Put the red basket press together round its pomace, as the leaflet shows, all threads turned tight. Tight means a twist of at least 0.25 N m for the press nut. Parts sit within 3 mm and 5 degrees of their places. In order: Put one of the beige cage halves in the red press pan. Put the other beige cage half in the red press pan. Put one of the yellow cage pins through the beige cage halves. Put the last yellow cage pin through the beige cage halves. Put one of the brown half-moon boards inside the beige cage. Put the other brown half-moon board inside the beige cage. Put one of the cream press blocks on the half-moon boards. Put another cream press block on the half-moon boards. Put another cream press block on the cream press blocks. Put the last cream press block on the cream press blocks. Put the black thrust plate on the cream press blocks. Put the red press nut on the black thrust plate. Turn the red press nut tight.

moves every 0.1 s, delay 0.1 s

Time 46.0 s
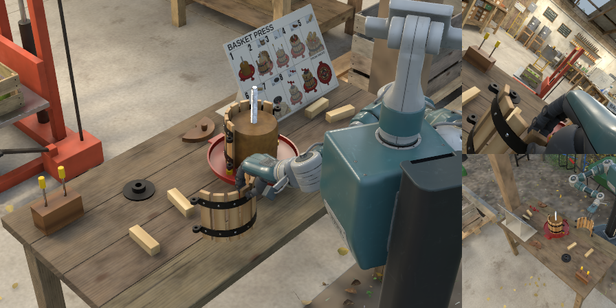C537 R506767569472592527435461565006t515535624i524556626m506557625r490543556l478542551e602723594

R533478532500500500500e556473504
R532480534e556476498
R530484538500500500500e556478493
R528489541e553480489
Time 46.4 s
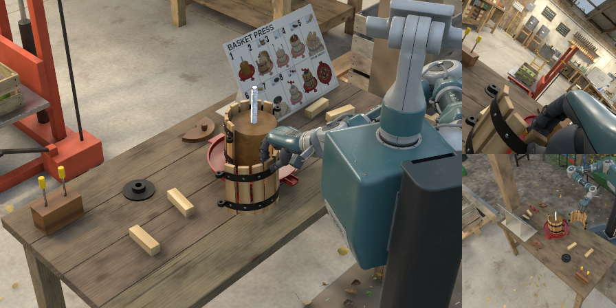C537 R523757585472592527435461565006t514535624i524556626m506557625r489543556l478542551e626711595

R526494544e546485486
R523497545e539488486
R521499546500500500500e531488487
R516500545
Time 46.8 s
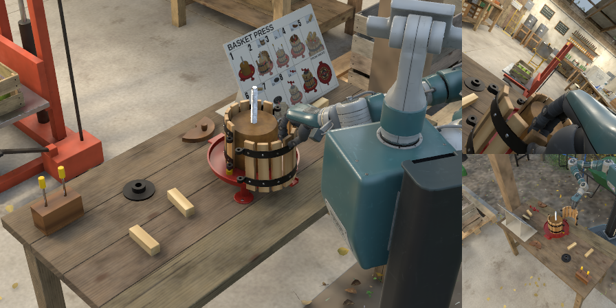C537 R535754605472592526435461565006t514535624i524556626m506557625r489543556l478542551e646704590

R504503540500500501500
R492507532
R488509520
R490510510
